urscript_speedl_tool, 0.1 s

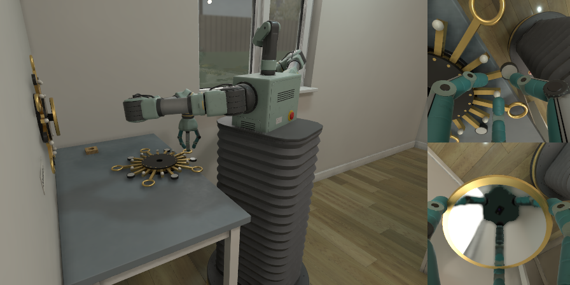R 252 470 1692, 0 100 0, -65 0 -76, 136, tips 0 -78 147, 64 38 148, -65 38 147. L -120 481 1228, 0 100 0, 86 0 51, 35, tips 0 26 146, 22 -13 146, -22 -13 146. Base. Camera 1404, 0 35 94, 100 -1 0

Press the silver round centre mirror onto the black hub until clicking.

speedl(in_tool([0.002, 0.005, -0.003, 0.00, 0.00, 0.00]), a=5) # right
rq_move(38) # right
set_thumb([0.000, 0.000, 0.000]) # right
set_index([0.000, 0.000, 0.000]) # right
set_middle([0.000, 0.000, 0.000]) # right
speedl(in_tool([-0.003, -0.004, 0.000, 0.00, 0.00, 0.00]), a=5) # left
rq_move(192) # left
set_thumb([0.000, 0.000, 0.000]) # left
set_index([0.000, 0.000, 0.000]) # left
set_middle([0.000, 0.000, 0.000]) # left
set_base([-0.059, 0.003, 0.47])
